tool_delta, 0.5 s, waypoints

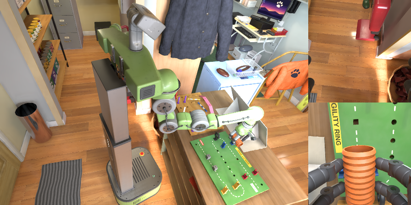R 589 947 655, -1 100 0, -95 -1 -32, 38, tips 18 -27 146, 18 27 146, -18 27 146, -18 -27 146. L -288 779 1415, -16 87 47, 95 0 32, 126, tips 18 74 147, 18 -74 147, -18 -74 147, -18 74 147. Base. Camera 1093, 4 70 71, 100 -6 0

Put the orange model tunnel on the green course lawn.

R574492562500501498485t500520493i500471490m500471490r500529489 L500500499 B500500500
